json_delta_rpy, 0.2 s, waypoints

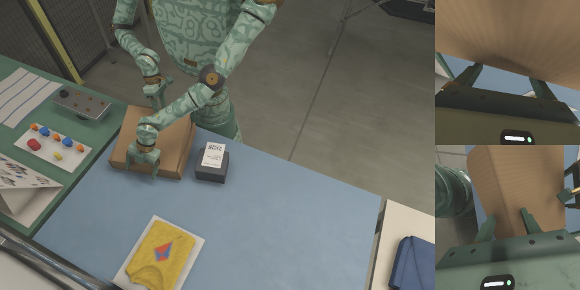R 282 -88 132, 31 27 -91, 92 16 36, 55. L 540 -37 56, 43 -12 -90, -10 98 -18, 100. Base. Camera 900 502 1060, -49 -26 -83, -43 90 -3

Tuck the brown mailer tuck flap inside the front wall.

{"right": {"position": {"x": 5.2, "y": 1.1, "z": -1.4}, "rotation": {"roll": -0.2, "pitch": 0.2, "yaw": 0.4}}, "left": {"position": {"x": -0.6, "y": 0.2, "z": -0.3}, "rotation": {"roll": 0.0, "pitch": 0.1, "yaw": -0.1}}, "base": {"forward": 0.0, "left": -0.5, "turn_left": 0.0}}
